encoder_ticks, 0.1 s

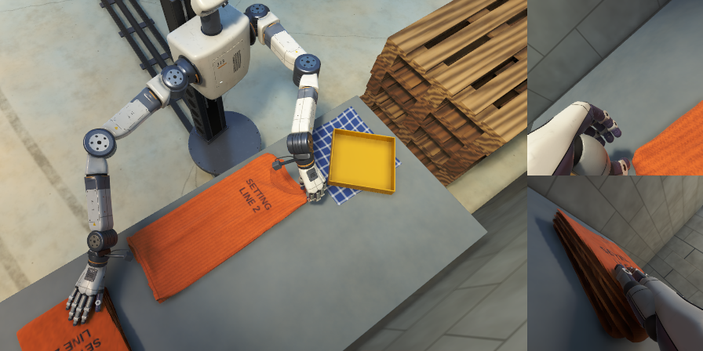R joints 64 90 -93 53 37 -21 80, 399 -919 795, 19 -38 -91, 43 -80 42, 30, tips 55 104 75, 27 144 96, 5 154 101, -17 145 97, -40 123 85. L joints 94 -11 -88 46 65 -67 47, 685 -158 903, 0 0 -100, -97 26 0, 31, tips 15 -24 124, 21 -70 125, 4 -70 125, -13 -69 122, -28 -72 110. Torso joints 554. Base. Camera 845 -584 2006, -27 30 -91, 73 69 2
2778,3070,990,2655,2473,1814,2956,30,55,104,75,27,144,96,5,154,101,-17,145,97,-40,123,85,3114,1924,1051,2577,2789,1288,2583,31,15,-24,124,21,-70,125,4,-70,125,-13,-69,122,-28,-72,110,554,0,0,2048

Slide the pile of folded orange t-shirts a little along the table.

2774,3071,986,2654,2508,1815,2933,15,56,104,75,25,140,101,3,147,107,-18,142,101,-40,123,85,3114,1920,1051,2570,2790,1288,2580,31,15,-23,124,21,-70,126,4,-70,125,-13,-69,122,-28,-72,110,554,0,0,2048
